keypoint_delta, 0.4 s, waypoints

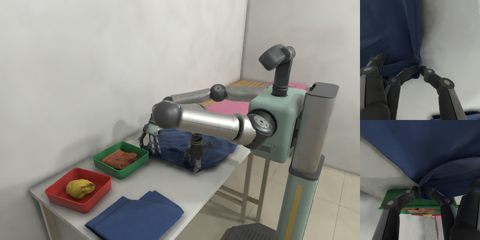R -210 729 1233, -37 84 -40, 78 4 -63, 2, tips 0 -11 145, 23 103 129, 0 9 147, -23 96 135. L 72 732 1034, -2 100 5, 38 6 -92, 0, tips 0 7 146, 23 -78 145, 0 -10 148, -23 -78 145. Base. Camera 764, 0 41 91, 100 0 0

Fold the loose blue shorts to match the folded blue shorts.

R499500500474500521527503479t500482500i500500500m500518500r500505495 L500500500t500473484i500500500m500540473r500500500 B500500500
